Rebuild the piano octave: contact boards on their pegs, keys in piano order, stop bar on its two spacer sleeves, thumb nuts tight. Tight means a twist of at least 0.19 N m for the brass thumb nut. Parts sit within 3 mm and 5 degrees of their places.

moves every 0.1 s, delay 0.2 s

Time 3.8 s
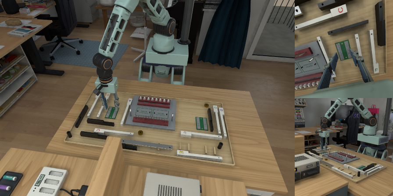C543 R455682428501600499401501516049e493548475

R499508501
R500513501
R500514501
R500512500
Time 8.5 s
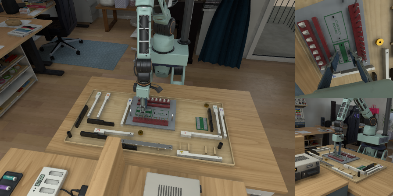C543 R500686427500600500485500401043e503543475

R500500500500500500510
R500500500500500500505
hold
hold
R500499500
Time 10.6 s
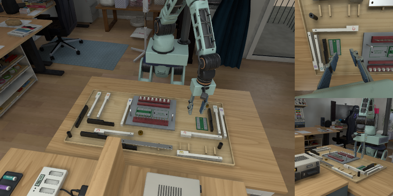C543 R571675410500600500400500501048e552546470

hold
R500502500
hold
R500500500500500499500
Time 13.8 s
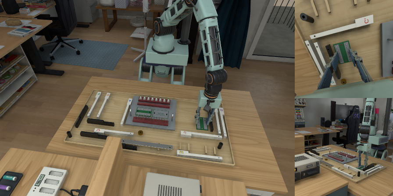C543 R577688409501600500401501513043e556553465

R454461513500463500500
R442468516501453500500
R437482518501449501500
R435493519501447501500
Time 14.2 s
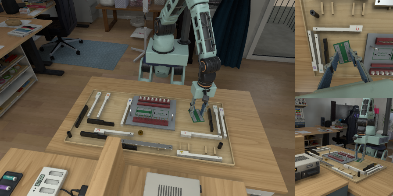C543 R565674412501600499402500478043e544542472

R437499518501448501500
R442501516501452501500
R454505513501462501500
R470511508500475500500
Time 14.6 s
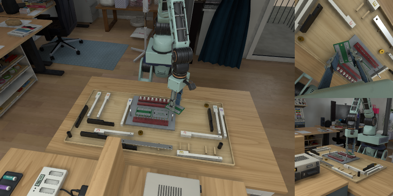C543 R537669419501600499446500416043e525535480

R486523504500488500500
R497531501500496501500
R500526500500499501500
R500515500
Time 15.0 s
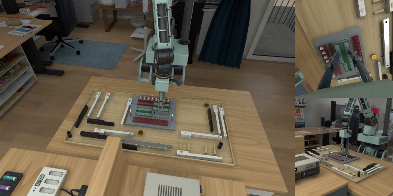C543 R522676423501600500484500401043e514538477

R500506500
hold
hold
hold
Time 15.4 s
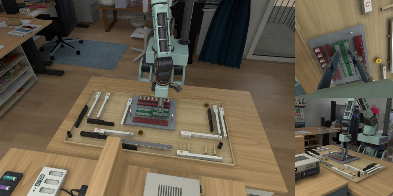C543 R522682423500600500485500401043e514540474

R500500500
R501502500
R502504500
R502504500
R501504500
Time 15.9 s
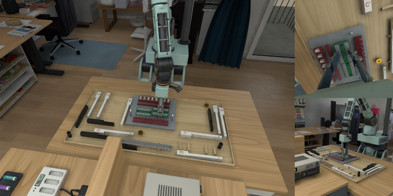C543 R522683423500600500485500401043e515541474

R500504500
R500503500
R500504500
R500506500
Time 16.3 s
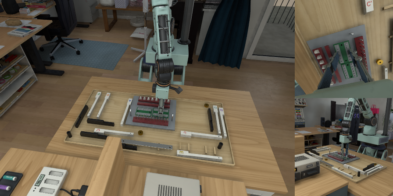C543 R523685423500600500484500401043e515542472

hold
hold
hold
hold
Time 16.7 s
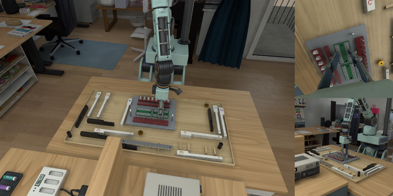C543 R523686423500600500485500401043e515543471

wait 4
R500500501500500500510
R500500501500500500505
hold
hold
R500498500
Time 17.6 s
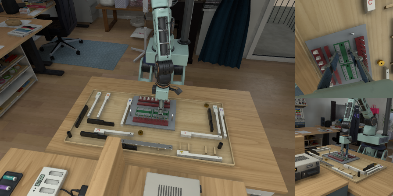C543 R523686424500600500485500401048e515542471

R499493499
R493486497
R480473490
R466463482
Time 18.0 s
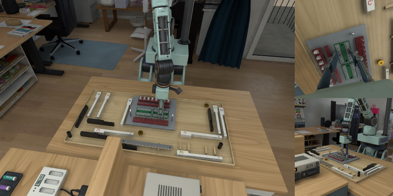C543 R523685423500600500485500401048e515542472

R452462474500500500500
R444472471
R440484469
R439496468
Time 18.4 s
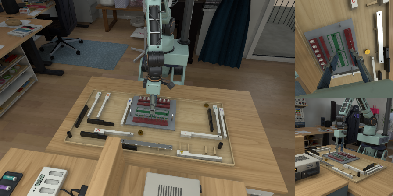C543 R506669414500600499485499401048e506539479

R439508468
R441518469499499501500
R446529472
R458533478
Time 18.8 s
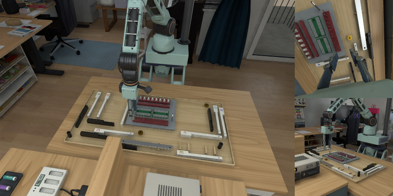C543 R484668402501600500485500401048e496548473

R473527486
R488515493
R497506498
R500502499
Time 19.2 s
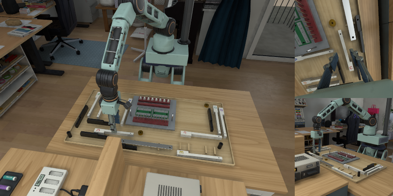C543 R464681392501600500486500401048e486565464

hold
hold
hold
R499503500500500500476
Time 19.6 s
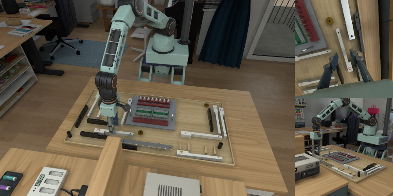C543 R464682392500600499486499401048e486565464

R499506500
R499510500
R499511500
R500509500
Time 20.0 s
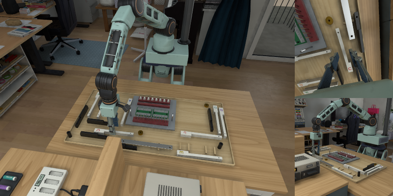C543 R464683392500600499486499401037e486566464

R500505500
R500502500
R500501500
hold
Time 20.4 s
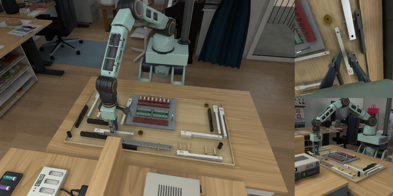C543 R464687392500600499486499401024e485568463

hold
R500500500501500499476
hold
R500500500500500500500
hold
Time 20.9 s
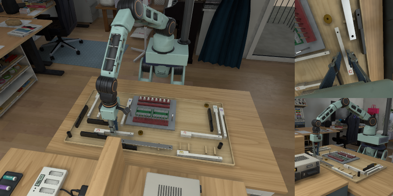C543 R464687392500600500486500401022e485568462

hold
hold
R500497500
R502492500500501500500
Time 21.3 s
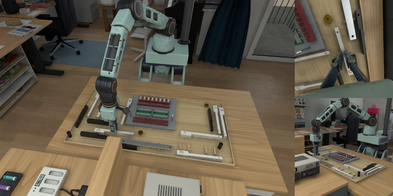C543 R464687392500600500486500401011e485568462

R511481505500507500500
R525468512500516500500
R539461519500525500500
R552462524500534500500
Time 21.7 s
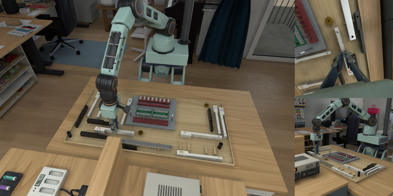C543 R467681393500600499478499402011e489560466

R560471528501539499500
R561485530501539499500
R561495529501540499500
R561499529501539499500
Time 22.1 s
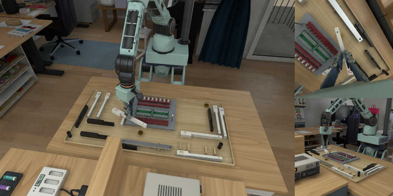C543 R486668403500600498439498421011e502545473

R562500529501540499500
R560500529501540499500
R554503525501535499500
R544508521500529500500
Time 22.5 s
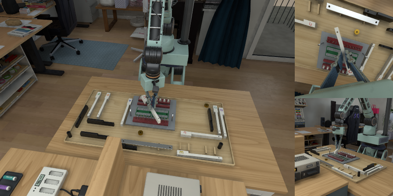C543 R513666416500600498405499469011e520535480

R531510515500521500500
R515510507500510499500
R505507502501504499500
hold
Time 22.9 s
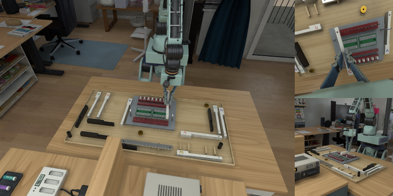C543 R532669425499600498401499513011e531532484

R500500500
hold
hold
R500501500
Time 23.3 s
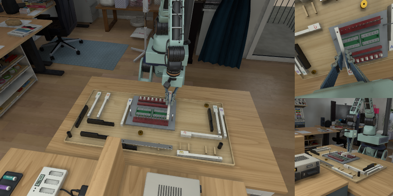C543 R533671426500600499401500516011e532533483

R499502499500499499500
R498503499
R499503499
R500503500
R500503500
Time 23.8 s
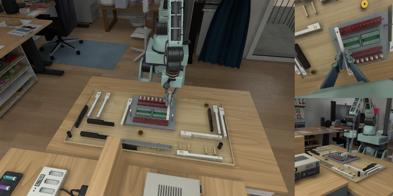C543 R533672426501600499401501515011e531534482

R500504500
R500505500
R500506500
R500506500
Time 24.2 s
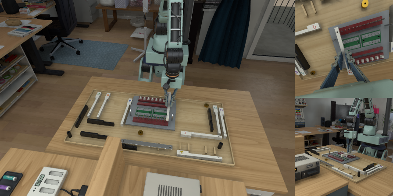C543 R533673426501600499401501515011e531534481

R500505500
R500505500
R500506500
R500506500
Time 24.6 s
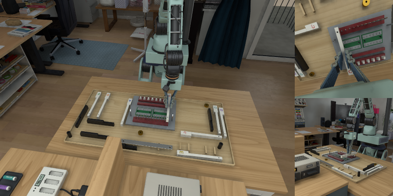C543 R533676426501600499401501515011e531536479

R500505500
R500505501
R500506500
R500506500
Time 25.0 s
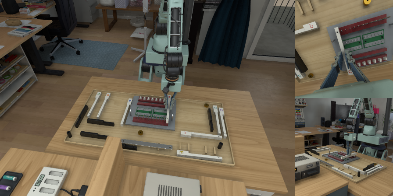C543 R533678426501600499401501515011e531537477

R500505500
hold
hold
hold
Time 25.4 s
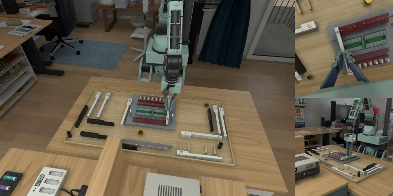C543 R533681426501600499401501515011e531538476

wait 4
R500500500500500500510
R500500500500500500505
hold
hold
hold
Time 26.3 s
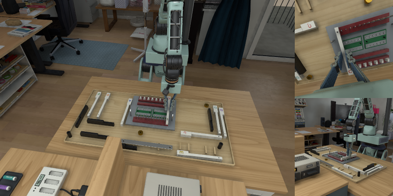C543 R533681426501600500401501515016e531538476

R499497500
R498493501
R489488502
R476485504
R459487506
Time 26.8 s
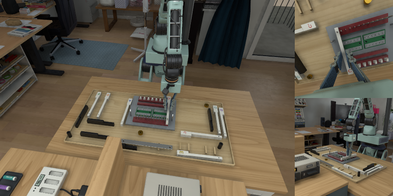C543 R532679426501600499401501515016e530536478

R445494509
R437499510
R435500511
R435500511
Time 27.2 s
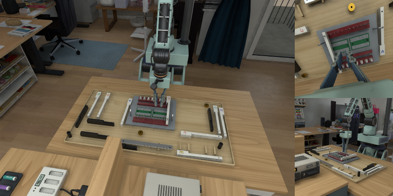C543 R516674428501600499401501515016e523534481

R435500511
R434500511
R435500510
R434501510
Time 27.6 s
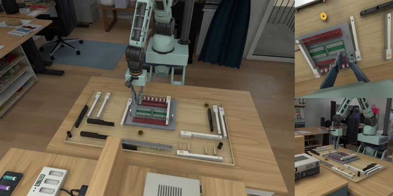C543 R487674433501600499401501515016e509536483

R436501510
R439506510
R445514509
R461518506
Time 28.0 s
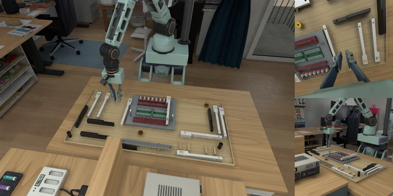C543 R459675437501600499401501515016e496540484

R481515503
R494509501
hold
hold
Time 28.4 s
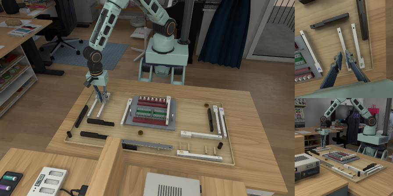C543 R441681439501600499401501515016e484548482

hold
R500500500500500500508
R499503500
R499507500
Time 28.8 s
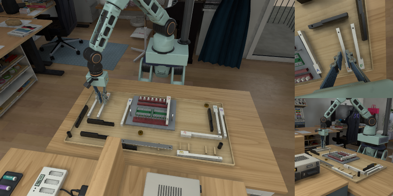C543 R441682439501600499401501515016e484548482

R500510500
R500510501
R500509501
R500506500
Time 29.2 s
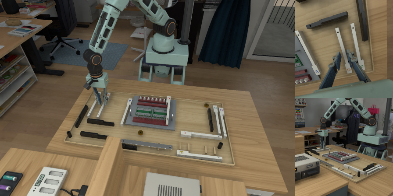C543 R441685440501600499401501515024e483550481

hold
hold
R500500500
hold
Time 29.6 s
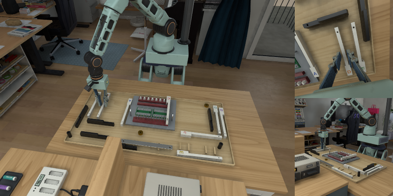C543 R441687440501600499401501515024e482551480

R500501500500500500476
hold
R500500500
hold
hold
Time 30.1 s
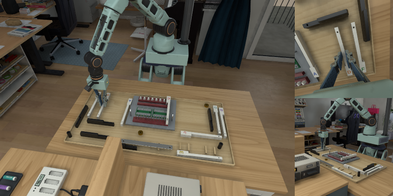C543 R441687440501600499401501515012e482551480

hold
R501499500
R505494499
R512487498
